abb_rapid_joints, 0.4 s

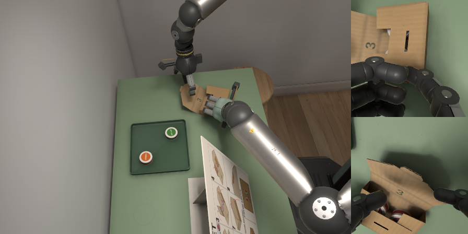R joints 99 24 -128 65 -53 32 -147, 649 -198 54, -5 22 -98, 25 -94 -22, 53, tips 0 -35 132, 23 102 129, 0 35 134, -23 103 129. L joints 64 23 -80 91 -51 -9 123, 536 -103 45, 10 -63 -77, -91 24 -32, 0, tips 0 0 145, 23 -11 108, 0 -11 108, -23 -11 108. Torso joints 779. Camera 642 550 955, 5 -57 -82, -100 0 -6
T_ROB_R: MoveAbsJ [99.4,23.7,-128.0,65.5,-53.5,31.9,-146.5], vmax, fine, tool0;
T_ROB_R: g_MoveTo 53.2;
T_ROB_R: Set_thumb [0.0,-35.4,131.6];
T_ROB_R: Set_index [23.0,102.3,128.9];
T_ROB_R: Set_middle [0.0,35.5,133.7];
T_ROB_R: Set_ring [-23.0,102.6,129.0];
T_ROB_L: MoveAbsJ [64.4,23.4,-80.3,91.4,-50.5,-9.0,123.5], vmax, fine, tool0;
T_ROB_L: g_MoveTo 0.0;
T_ROB_L: Set_thumb [0.0,0.3,145.1];
T_ROB_L: Set_index [23.0,-11.2,108.4];
T_ROB_L: Set_middle [0.0,-11.4,107.8];
T_ROB_L: Set_ring [-23.0,-11.2,108.4];
Set_torso [778.6];

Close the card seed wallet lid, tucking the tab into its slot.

T_ROB_R: MoveAbsJ [103.4,28.6,-125.3,77.1,-55.5,27.7,-142.3], vmax, fine, tool0;
T_ROB_R: g_MoveTo 49.9;
T_ROB_R: Set_thumb [0.0,-35.2,131.2];
T_ROB_R: Set_middle [0.0,32.0,132.9];
T_ROB_R: Set_ring [-23.0,102.6,129.3];
T_ROB_L: MoveAbsJ [64.1,22.9,-80.7,90.5,-50.5,-9.0,123.1], vmax, fine, tool0;
T_ROB_L: g_MoveTo 4.1;
T_ROB_L: Set_thumb [0.0,10.4,150.1];
T_ROB_L: Set_index [23.0,-10.8,109.1];
T_ROB_L: Set_middle [0.0,-11.7,108.3];
T_ROB_L: Set_ring [-23.0,-10.8,109.1];
